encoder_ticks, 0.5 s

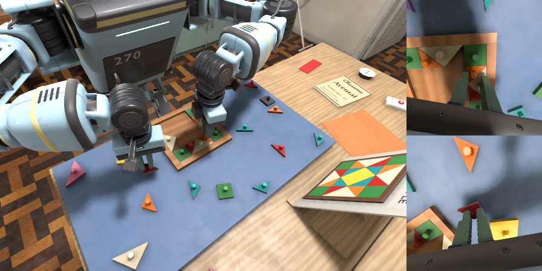R joints 119 43 -92 114 -89 89 -90, 460 -180 68, 0 0 -100, -34 -94 0, 11. L joints 123 17 -94 98 -85 87 -25, 467 20 82, 0 0 -100, 96 -28 0, 22. Torso joints 394. Base. Camera 786 -258 578, -48 40 -78, 60 80 4
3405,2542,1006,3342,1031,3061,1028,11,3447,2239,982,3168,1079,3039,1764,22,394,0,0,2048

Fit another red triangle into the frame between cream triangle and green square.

3427,2485,1027,3330,1062,3085,1054,0,3451,2342,971,3117,1083,3045,1529,22,395,0,0,2048
